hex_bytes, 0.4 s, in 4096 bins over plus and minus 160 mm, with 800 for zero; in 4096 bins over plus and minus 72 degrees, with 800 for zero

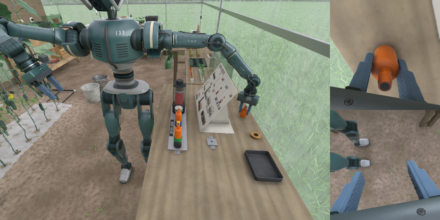R -475 345 650, 43 90 3, 8 0 -100, 66. L 487 608 867, 0 100 -1, -76 0 64, 35. Base. Camera 648, -1 56 83, 100 1 0

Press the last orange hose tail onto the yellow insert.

800800800800800800676AF36C26887FE800852C75800800800
